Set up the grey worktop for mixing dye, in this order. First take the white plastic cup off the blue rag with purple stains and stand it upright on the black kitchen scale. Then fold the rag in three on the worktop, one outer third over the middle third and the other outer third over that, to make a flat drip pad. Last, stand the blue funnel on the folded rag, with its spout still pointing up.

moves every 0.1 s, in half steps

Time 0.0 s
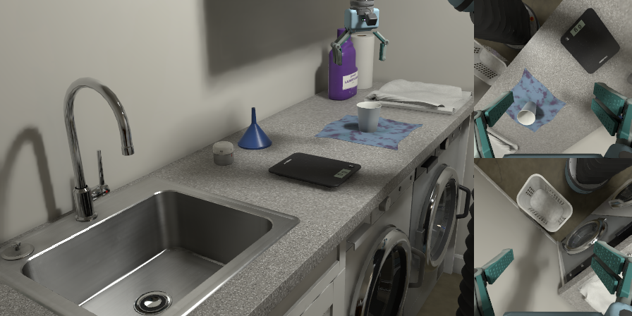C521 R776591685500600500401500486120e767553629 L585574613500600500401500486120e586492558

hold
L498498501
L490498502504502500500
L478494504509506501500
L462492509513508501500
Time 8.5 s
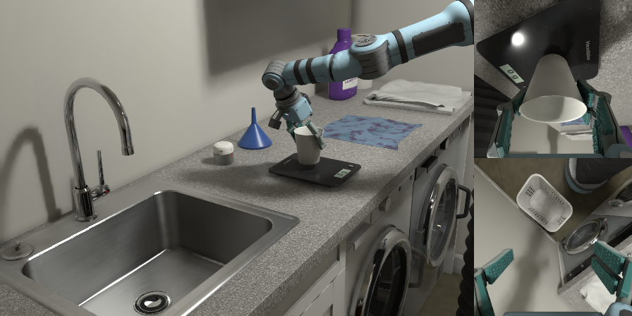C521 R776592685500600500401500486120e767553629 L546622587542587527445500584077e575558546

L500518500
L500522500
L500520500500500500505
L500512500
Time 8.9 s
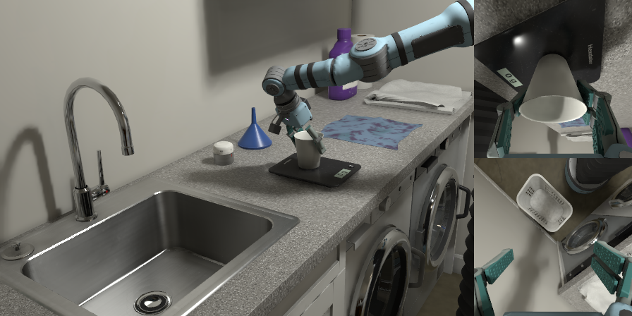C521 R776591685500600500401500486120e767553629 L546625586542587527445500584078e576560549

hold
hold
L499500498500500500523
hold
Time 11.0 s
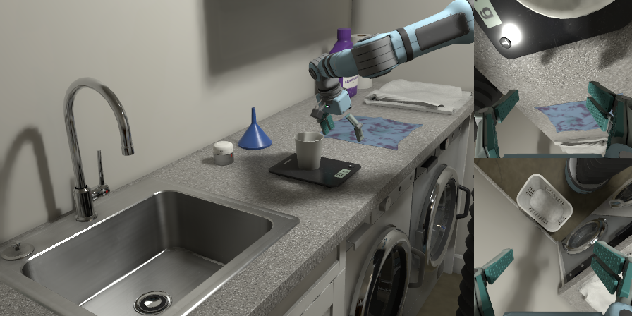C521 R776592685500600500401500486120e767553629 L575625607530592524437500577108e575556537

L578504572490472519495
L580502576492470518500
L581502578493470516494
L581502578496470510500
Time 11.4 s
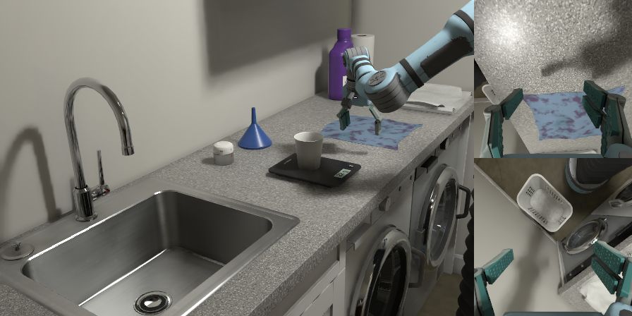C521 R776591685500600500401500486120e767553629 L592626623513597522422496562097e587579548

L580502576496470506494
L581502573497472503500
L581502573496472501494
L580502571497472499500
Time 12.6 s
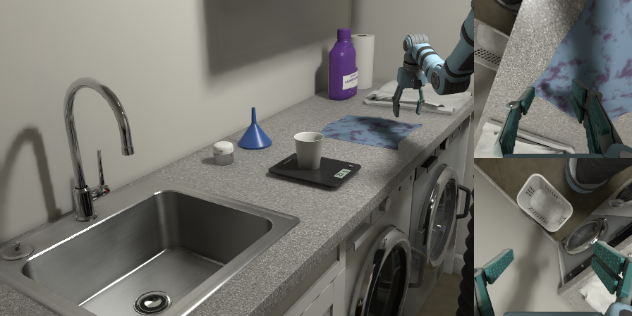C521 R776592686500600500401500486120e767553629 L641628669501598519400500504062e644585598

L566506562501476497500
L548504545501482497500
L532504530502488499500
L515504516504494499500
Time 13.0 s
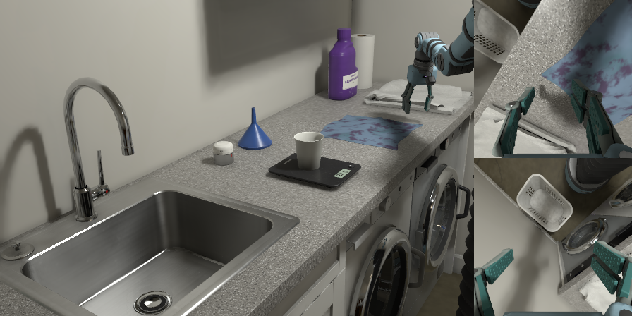C521 R776592686500600500401500486120e767553629 L651628678499598518400500492062e650574606

L504504505504498499497
hold
hold
hold
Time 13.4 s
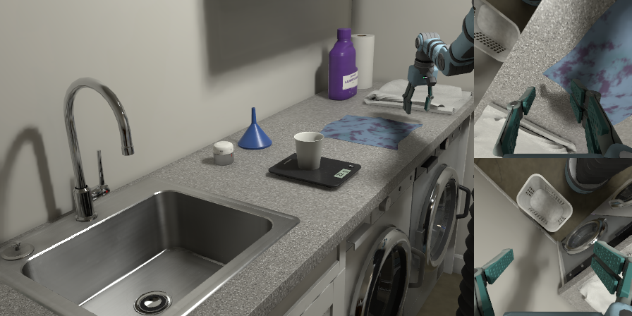C521 R776591685500600500401500486120e767553629 L651628678499598520400501492059e651574606

hold
L497500499
hold
hold
L501516497499498503490
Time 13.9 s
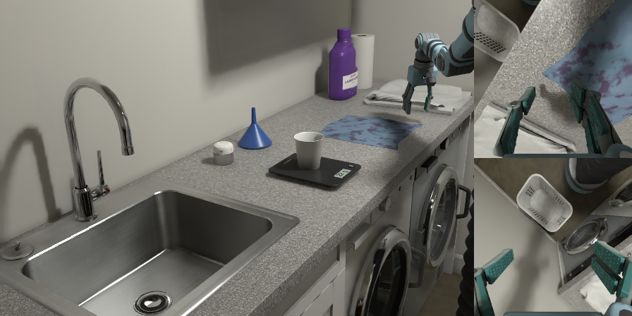C521 R776592685500600500401500486120e767553629 L651629678499598520400501492059e651574606

L502532495496498506478
L502540495497500508500
L502540495497500508492
L503532497
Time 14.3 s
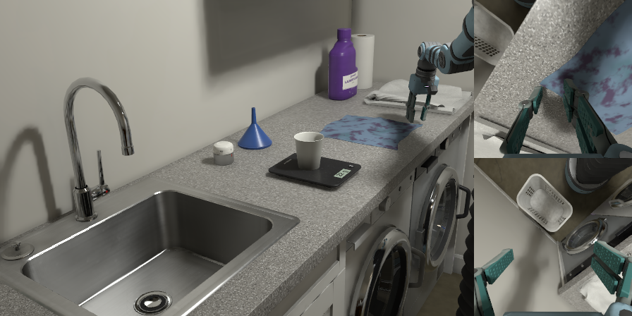C521 R776592685500600500401500486120e767553629 L651637677494598517401496491036e652573607

L501524497
L499522498
L499518498500500500494
L498510501501500502500
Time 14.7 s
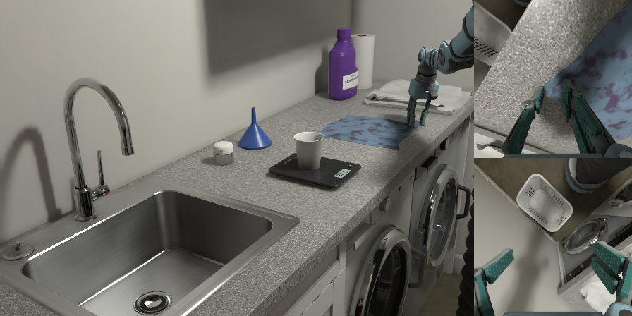C521 R776591685500600500401500486120e767553629 L651640676493598517401495491030e651571608

L497508499501500502494
L496508500
L494508500498500501494
L491508499499498503500
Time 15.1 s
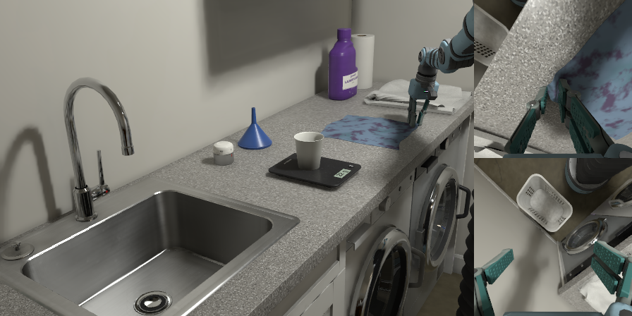C521 R776591685500600500401500486120e767553629 L650640676491598516401493491018e651570609

L494508500501498502494
L493508499501500504500
L493508499500500504496
L493508499500498504500
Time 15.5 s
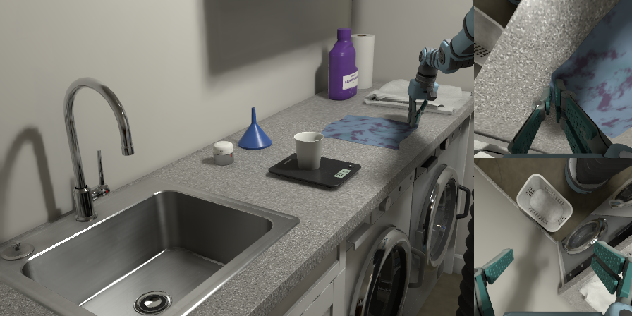C521 R776591685500600500401500486120e767553629 L649641676488598516401490490006e652570609

L496508500499498503495
L493508499
L493506499
hold
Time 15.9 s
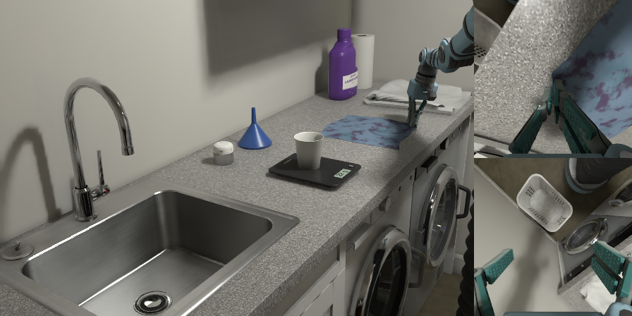C521 R776591685500600500401500486120e767553629 L648641676487598516401489490002e651570609

L496508500
hold
hold
L494496500505488496500
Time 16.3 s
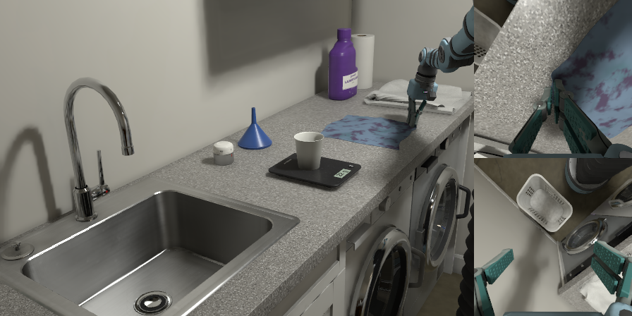C521 R776591685500600500401500486120e767553629 L648641676487598516401489489002e651570609

L490488502507474491500
L486484503506466489500
L486484503507466491500
L487484501505466491500
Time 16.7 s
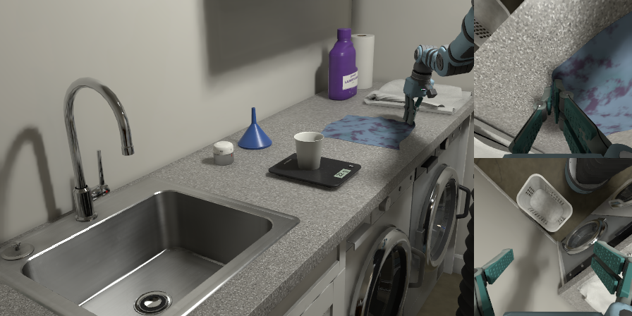C521 R776592686500600500401500486120e767553629 L645638677490598519406497466002e650574606

L487484501505464491500
L486486501505464491500
L483488500505464491500
L481488501503464492500
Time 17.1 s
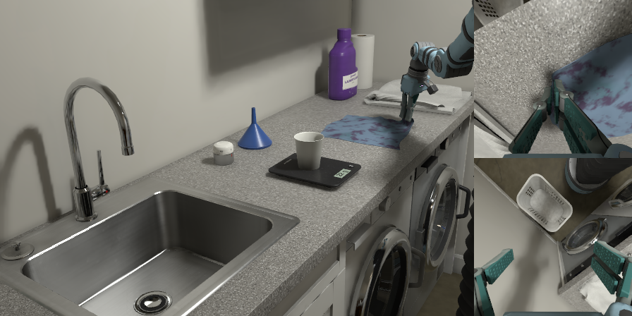C521 R776592685500600500401500486120e767553629 L642635677491598520418504443002e648576606

L482488499503464492500
L482488499503464492500
L482488499503464492500
L480490497503464492500
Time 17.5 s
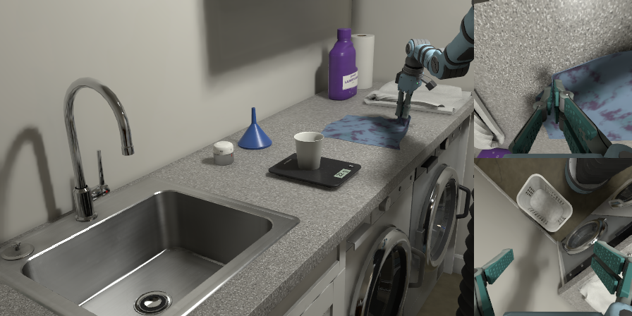C521 R776592685500600500401500486120e767553629 L638632677492598520435510424002e646576605

L480490497503464492500
L481492495503464492500
L481492495501464493500
L479494496501466493500
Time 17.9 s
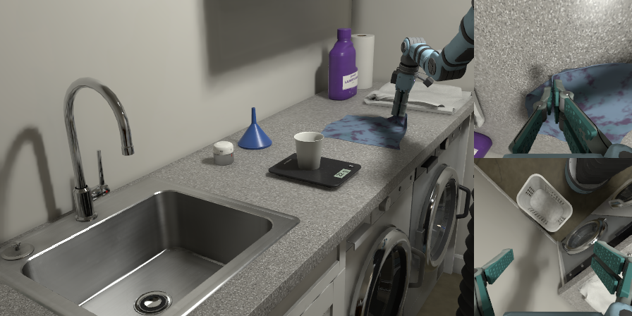C521 R776592685500600500401500486120e767553629 L634631676492598520457515411002e644577605

L479492496501464493500
L480494493503464492500
L480494493504464494500
L479494491502466495500
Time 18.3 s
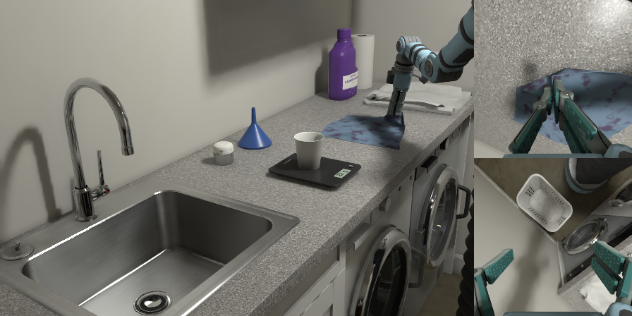C521 R776592685500600500401500486120e767553629 L630629675492598520482518403002e641578604

L481496490501464493500
L481496490503464492500
L481498490503464492500
L483498490503464492500
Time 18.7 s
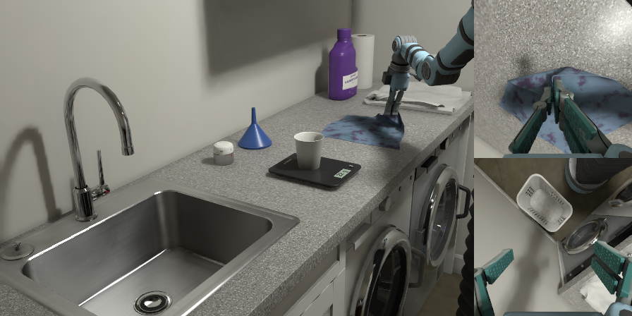C521 R776592685500600500401500486120e767553629 L626629673492598520508521403002e639580602

L483498490501464493500
L484498487501464493500
L483500485501466493500
L479502474502472495500
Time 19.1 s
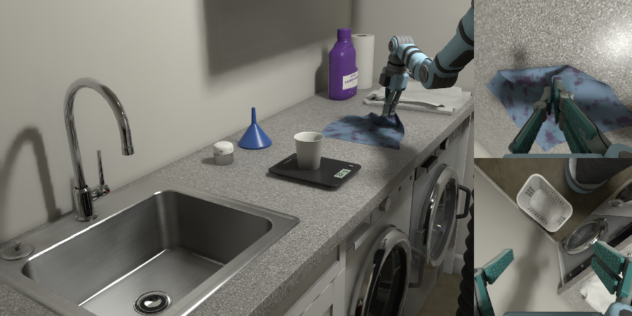C521 R776592685500600500401500486120e767553629 L623628670492598520533521408002e636582600

L477504458503478497500
L488514434501486497500
L510526416
L537536414
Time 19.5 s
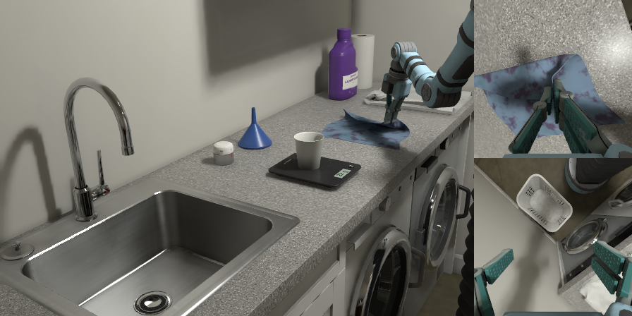C521 R776592685500600500401500486120e767553629 L622632656492597521541523412002e635592589

L553538429
L548532468
L528522506
L512512519
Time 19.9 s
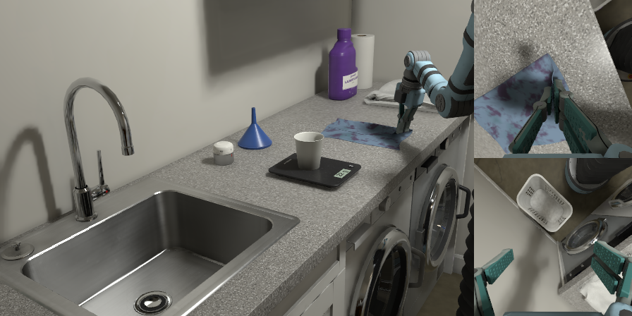C521 R776591685500600500401500486120e767553629 L630637651492598519541521411002e642597582

hold
hold
hold
hold
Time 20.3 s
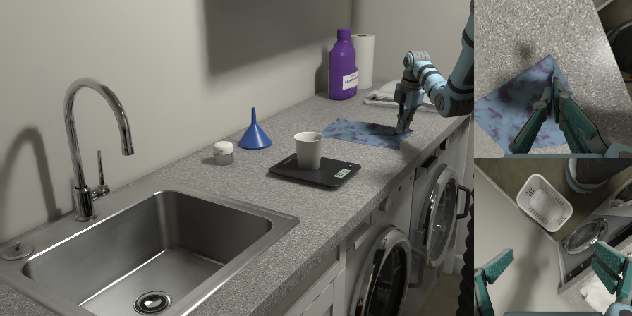C521 R776591685500600500401500486120e767553629 L630638652492598520541521411002e643597583

hold
L500498500500500500512
L500496500500500500526
L500494500
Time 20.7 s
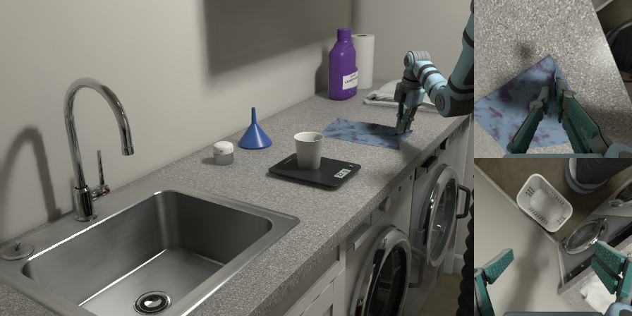C521 R776592686500600500401500486120e767553629 L630637652492598520541521411018e643597583

L500492500500500500523
L500476500500500496500
L502462499501504493508
L498456490500522494500
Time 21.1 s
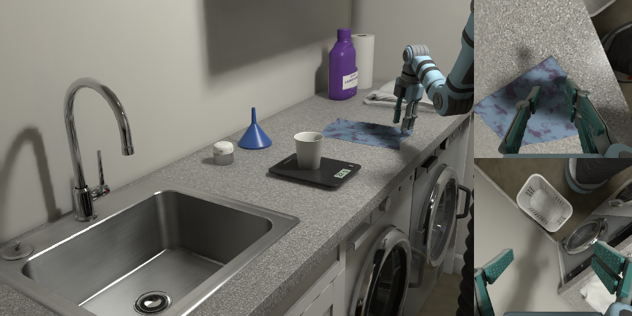C521 R776592685500600500401500486120e767553629 L631632652495598521539521410042e642596584

L493460483500544496500
L487474477499570503500
L481488475500590511504
L477496475501598514500
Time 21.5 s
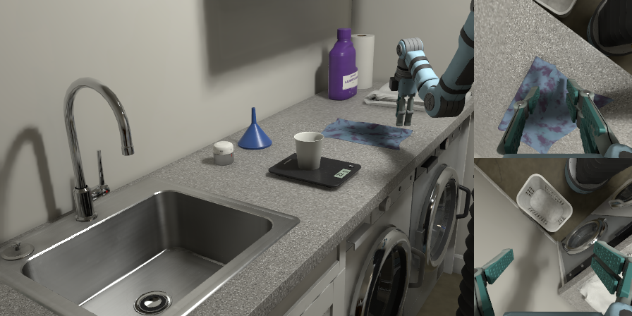C521 R776592685500600500401500486120e767553629 L628627647502598521489522403046e635597582

L477498475504600516500
L480498476504600516500
L484498476506598515504
L486500475506598515500
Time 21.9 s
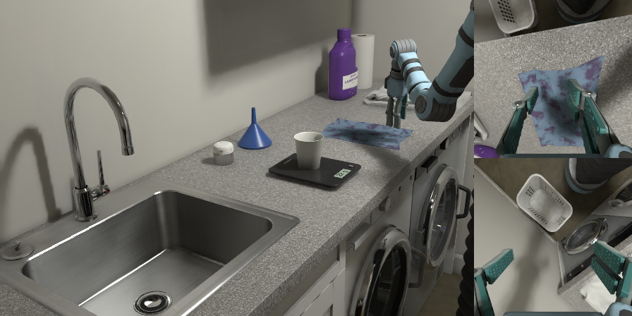C521 R776592685500600500401500486120e767553629 L624626642507597522426520436050e627598577

L490500476507598517500
L491504473507598519500
L493504473507598519504
L494506470507598519500
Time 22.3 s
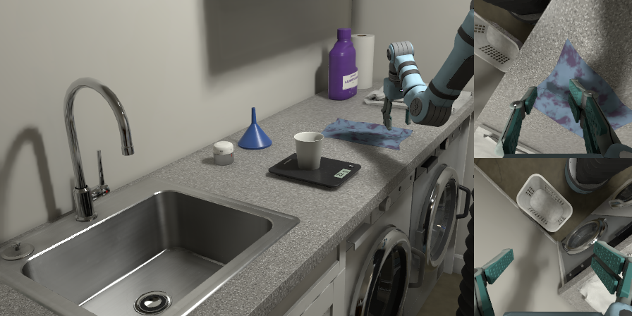C521 R776592685500600500401500486120e767553629 L622627636510597522400510501054e622599571

L494506470507596519500
L492506469508596520500
L494504468506598521504
L493500466506598521500
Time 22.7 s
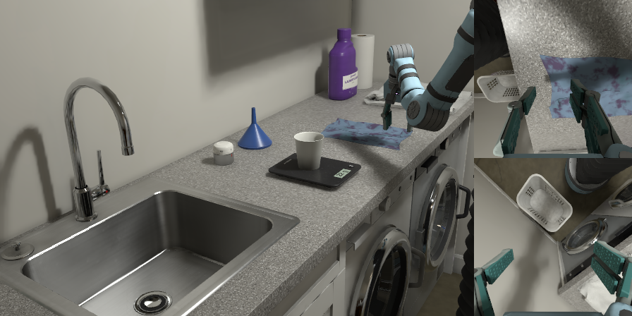C521 R776592685500600500401500486120e767553629 L621628630510597520424494565058e618600565

L493500466506594521500
L491498467506590519500
L491500471502580516500
L493500477501564513500
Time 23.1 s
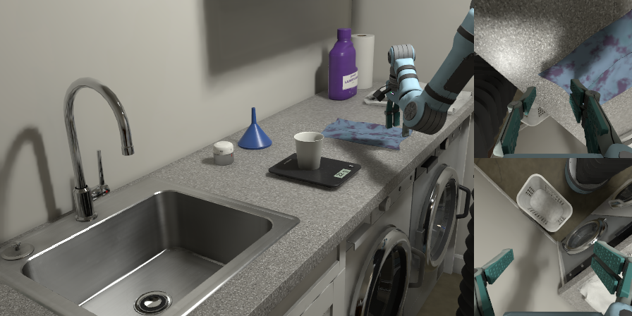C521 R776591685500600500401500486120e767553629 L619628624509598518476484596058e615599560

L496500484499544509503
L497498493500522504500
hold
L500500500
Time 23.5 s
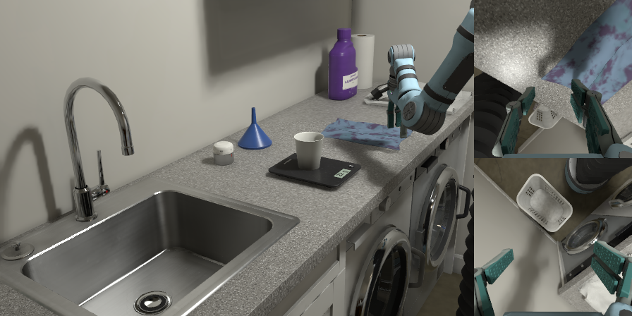C521 R776592685500600500401500486120e767553629 L619628622508598517491484598061e613599559

L500500500500500500500
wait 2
L500516504496500500491
L499534509491500499480
L499544513487500501500
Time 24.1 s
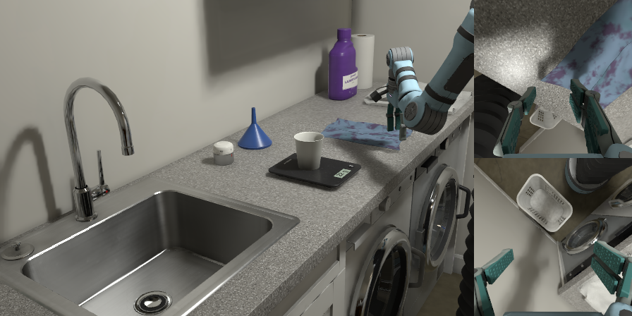C521 R776591685500600500401500486120e767553629 L619631623509599514491487599051e616600561

L499542513487500501500
L499536509490500502500
L500528504492500501500
L500522500494500500500
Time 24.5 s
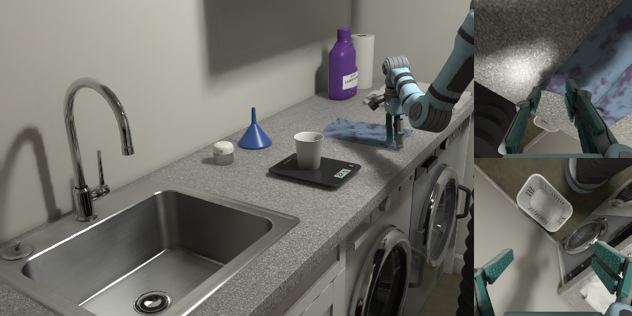C521 R776592686500600500401500486120e767553629 L619639625509599505492495600041e620600565

L498520501496500501493
L499512503
L500508504500500500490
L499508509500500500500
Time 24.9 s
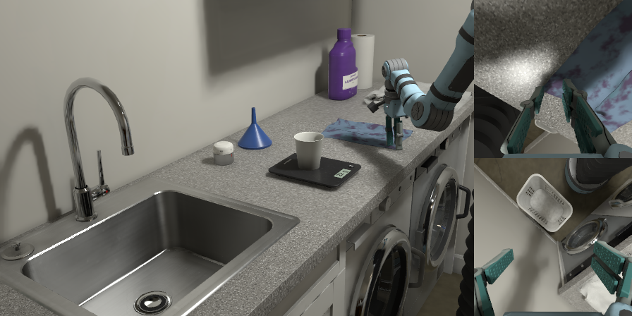C521 R776591685500600500401500486120e767553629 L618640625509600504492497600029e621600567

L499508509500500500490
L499508509502500499500
L499508507502500499491
L499508507502500499500
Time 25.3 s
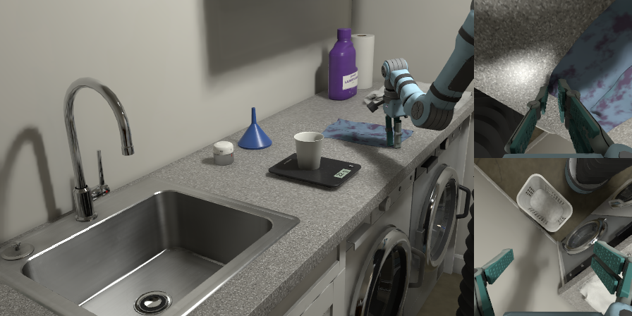C521 R776592685500600500401500486120e767553629 L618641627508600505492496600013e622600568

L499506507502500499496
L499506507
L499506507502498499495
L499506509
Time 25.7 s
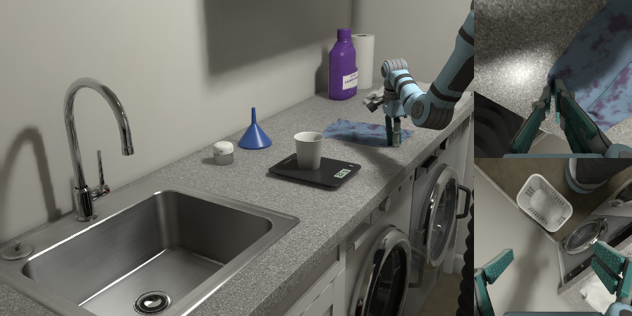C521 R776591685500600500401500486120e767553629 L618641629508600506491495599002e622600568

L499506507
hold
hold
hold
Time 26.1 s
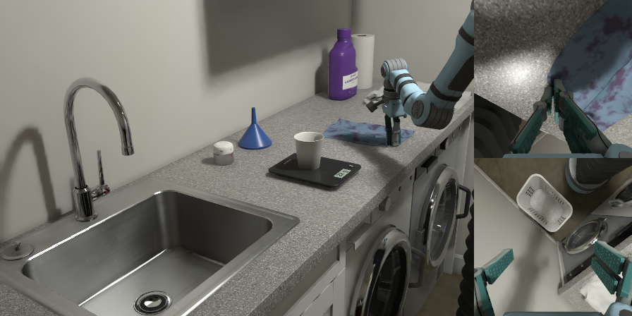C521 R776591685500600500401500486120e767553629 L618641629508599506491494599002e622600569

L495498504502516499500
L492488507504532500500
L491482510507538501500
L494480511507538501500
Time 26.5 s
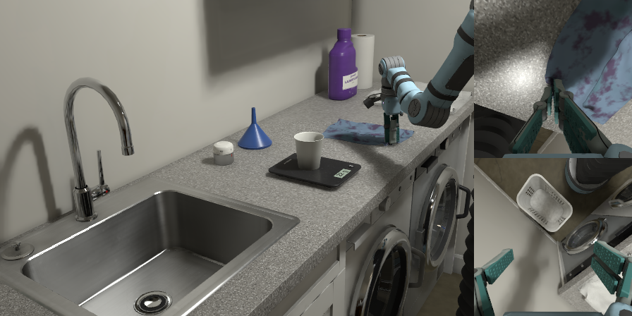C521 R776592686500600500401500486120e767553629 L617639631509599508512491599002e620599569

L494478513507538501500
L495476515507538501500
L496476517510536503500
L497476519510536503500
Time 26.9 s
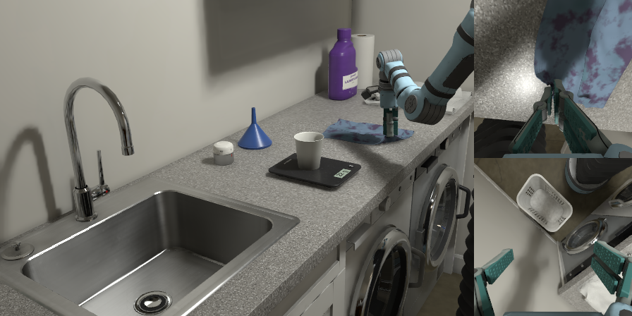C521 R776591685500600500401500486120e767553629 L616634634510599511538486591002e618597572

L499476520509536501500
L499476520509538501500
L502474521510538503500
L504474522510538503500
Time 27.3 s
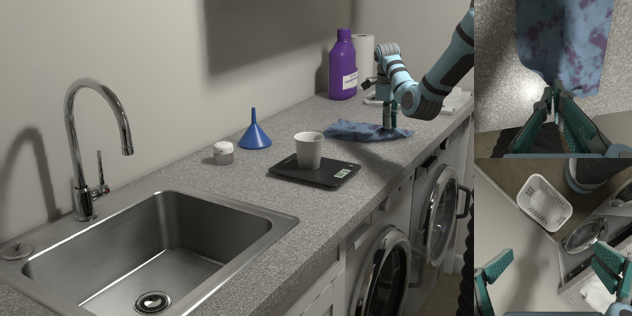C521 R776592685500600500401500486120e767553629 L616628639512598514561481577002e617595575

L505474524509536501500
L506476526509536501500
L508478525510536503500
L510478524510536503500
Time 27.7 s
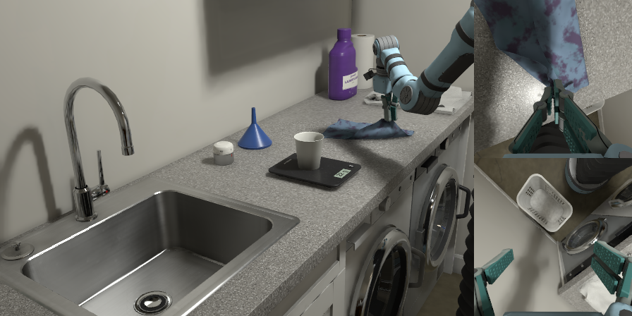C521 R776592685500600500401500486120e767553629 L617624644515597517580478557002e617593580

L510480524508538503500
L513480527508536503500
L532480541507524501500
L554484554504512499500
